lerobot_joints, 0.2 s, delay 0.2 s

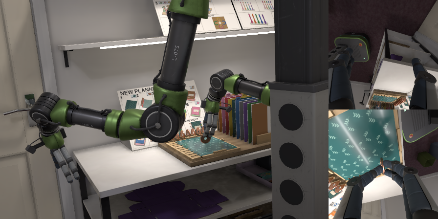R joints -6 -12 115 -10 -66 -140, 455 -158 881, 5 27 -96, -89 45 8, 0, tips 0 -8 143, 12 8 146, -12 8 146. L joints 38 9 94 34 -79 143, 493 440 893, -2 -21 -98, 100 -7 0, 126, tips 0 75 145, 12 -74 147, -12 -74 147. Torso joints 696. Base. Camera -581 830 1295, 78 -59 -21, -61 -79 -8
{"right_j1.pos": -6.5, "right_j2.pos": -11.9, "right_j3.pos": 114.5, "right_j4.pos": -9.6, "right_j5.pos": -65.9, "right_j6.pos": -139.9, "right_grip.pos": 0, "right_thumb_x.pos": 0.0, "right_thumb_y.pos": -7.7, "right_thumb_z.pos": 143.4, "right_index_x.pos": 11.5, "right_index_y.pos": 7.9, "right_index_z.pos": 146.3, "right_middle_x.pos": -11.5, "right_middle_y.pos": 7.8, "right_middle_z.pos": 146.1, "left_j1.pos": 38.0, "left_j2.pos": 8.9, "left_j3.pos": 93.9, "left_j4.pos": 33.9, "left_j5.pos": -78.7, "left_j6.pos": 142.7, "left_grip.pos": 100, "left_thumb_x.pos": 0.0, "left_thumb_y.pos": 75.4, "left_thumb_z.pos": 145.1, "left_index_x.pos": 11.5, "left_index_y.pos": -74.1, "left_index_z.pos": 146.5, "left_middle_x.pos": -11.5, "left_middle_y.pos": -74.1, "left_middle_z.pos": 146.5, "t1.pos": 696.4, "forward.pos": 0.0, "left.pos": 0.0, "turn_left.pos": 0.0}

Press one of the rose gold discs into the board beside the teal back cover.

{"right_j1.pos": -10.9, "right_j2.pos": -14.0, "right_j3.pos": 114.4, "right_j4.pos": -2.9, "right_j5.pos": -63.5, "right_j6.pos": -149.3, "right_grip.pos": 0, "right_thumb_x.pos": 0.0, "right_thumb_y.pos": 16.3, "right_thumb_z.pos": 129.3, "right_index_x.pos": 11.5, "right_index_y.pos": -15.4, "right_index_z.pos": 133.9, "right_middle_x.pos": -11.5, "right_middle_y.pos": -16.1, "right_middle_z.pos": 133.1, "left_j1.pos": 38.0, "left_j2.pos": 8.9, "left_j3.pos": 93.8, "left_j4.pos": 33.9, "left_j5.pos": -78.7, "left_j6.pos": 142.8, "left_grip.pos": 100, "left_thumb_x.pos": 0.0, "left_thumb_y.pos": 75.9, "left_thumb_z.pos": 145.0, "left_index_x.pos": 11.5, "left_index_y.pos": -74.1, "left_index_z.pos": 146.5, "left_middle_x.pos": -11.5, "left_middle_y.pos": -74.1, "left_middle_z.pos": 146.5, "t1.pos": 696.4, "forward.pos": -0.1, "left.pos": 0.0, "turn_left.pos": 0.0}
